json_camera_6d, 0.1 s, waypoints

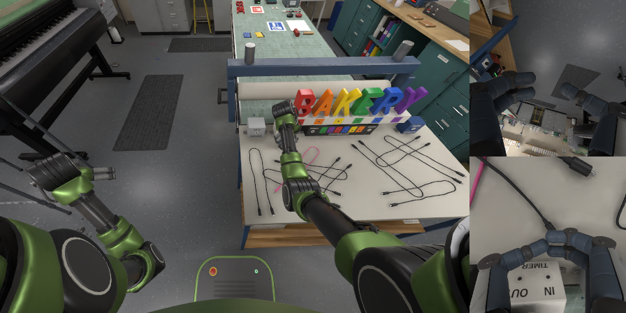R 251 -65 916, -7 56 82, -99 7 -14, 0, tips 0 -7 127, 12 6 128, -12 5 129. L -482 73 663, 11 10 99, -98 20 9, 31, tips 0 25 130, 12 -24 131, -12 -24 131. Base. Head 0 55. Camera 750, 0 -57 -82
{"right": {"position": [0.251, -0.065, 0.916], "rotation": [0.139, 0.825, -0.548, -0.988, 0.075, -0.139], "gripper": 0.000, "thumb": [0.000, -0.007, 0.127], "index": [0.012, 0.006, 0.128], "middle": [-0.012, 0.005, 0.129]}, "left": {"position": [-0.482, 0.073, 0.663], "rotation": [0.185, 0.975, -0.122, -0.976, 0.196, 0.090], "gripper": 0.031, "thumb": [0.000, 0.025, 0.130], "index": [0.012, -0.024, 0.131], "middle": [-0.012, -0.024, 0.131]}, "base": [0.000, 0.000, 0.000], "head": [-0.001, 0.960]}

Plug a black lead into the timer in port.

{"right": {"position": [0.252, -0.057, 0.912], "rotation": [0.423, 0.777, -0.466, -0.904, 0.326, -0.277], "gripper": 0.029, "thumb": [0.000, -0.025, 0.129], "index": [0.012, 0.024, 0.130], "middle": [-0.012, 0.022, 0.130]}, "left": {"position": [-0.482, 0.073, 0.663], "rotation": [0.191, 0.974, -0.121, -0.976, 0.202, 0.086], "gripper": 0.032, "thumb": [0.000, 0.025, 0.129], "index": [0.012, -0.024, 0.130], "middle": [-0.012, -0.024, 0.130]}, "base": [0.000, 0.000, 0.000], "head": [-0.001, 0.960]}
